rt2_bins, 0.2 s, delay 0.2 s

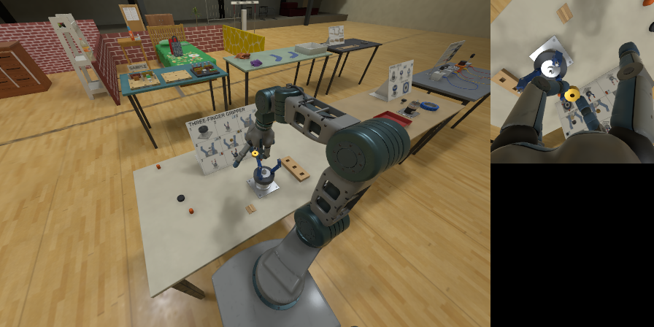R 468 -115 242, 20 4 -98, 94 29 21, 23, tips 0 -20 158, 107 0 151, 0 22 158, -107 0 151. Base. Head -24 47. Camera 13 131 721, 63 -28 -73, -40 -92 0

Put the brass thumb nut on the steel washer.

0 126 122 107 128 136 131 242 128 128 128 128 128 128 128 128 128 128 128 128 128 128 128 128 128
